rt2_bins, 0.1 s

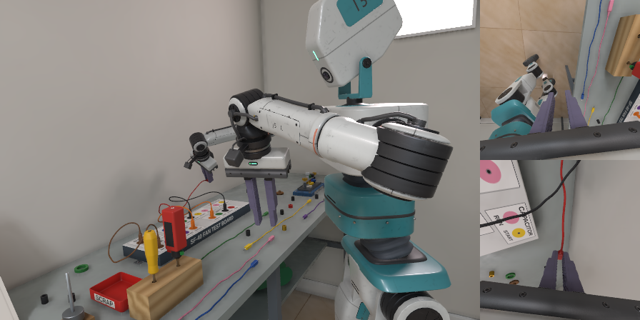R 537 -572 994, -6 -67 -74, 67 -58 47, 11. L 347 214 1069, -11 -27 -96, 93 -37 0, 24. Base. Camera 403 911 1324, -1 -99 -17, -100 2 -6

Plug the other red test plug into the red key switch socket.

0 126 139 136 131 105 113 255 128 128 128 128 128 128 207 128 128 128
